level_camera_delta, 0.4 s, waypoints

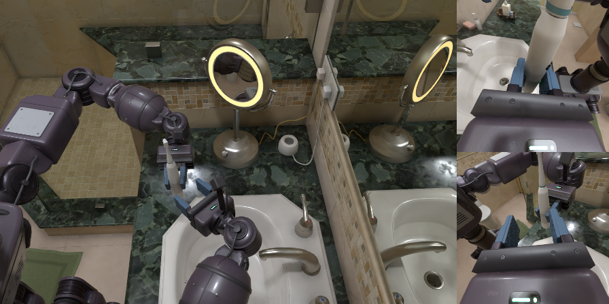R -84 767 506, -69 14 71, 71 -1 70, 56. L -136 847 594, 3 21 -98, -100 5 -3, 29. Camera 1087, 1 77 64, 100 -1 0

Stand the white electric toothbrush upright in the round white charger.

R499500500 L501542544487448489471
